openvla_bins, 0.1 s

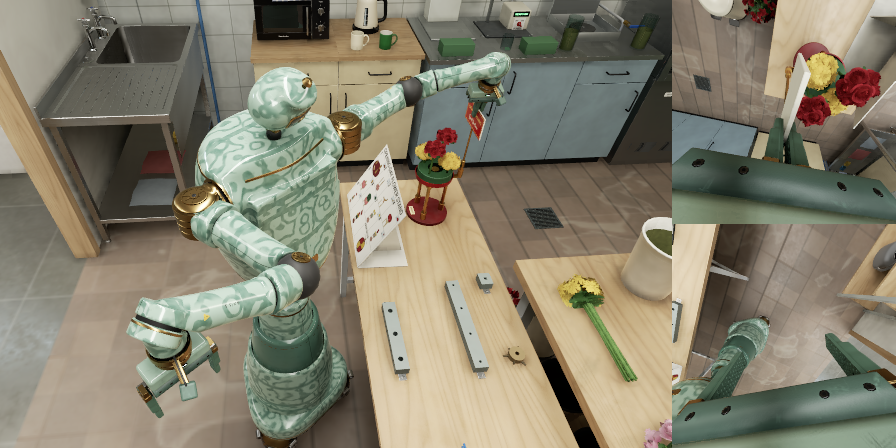R -273 299 839, -2 72 70, -70 49 -52, 110. L 500 -395 1634, -5 53 85, -99 6 -9, 4. Base. Camera 2118, 2 -72 -70

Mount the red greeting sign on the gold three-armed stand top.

128 128 128 128 128 128 255 128 131 130 128 128 128 0 128 128 128
